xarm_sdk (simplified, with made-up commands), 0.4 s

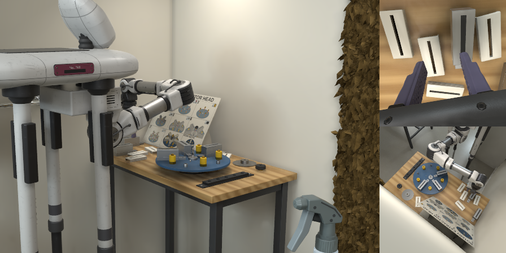R 601 313 100, 0 0 -100, -6 100 0, 46. Base. Camera -824 -1472 595, 70 69 -20, 70 -71 1
arm.set_servo_cartesian([601.4, 313.4, 100.4, -180.0, 0.0, -176.4])
arm.set_gripper_position(359)
base.move(0.0, 0.0, 0.0)

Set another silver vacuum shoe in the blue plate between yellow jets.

arm.set_servo_cartesian([589.9, 347.2, 76.5, -180.3, 0.3, -180.4])
base.move(-0.1, -0.1, 0.0)
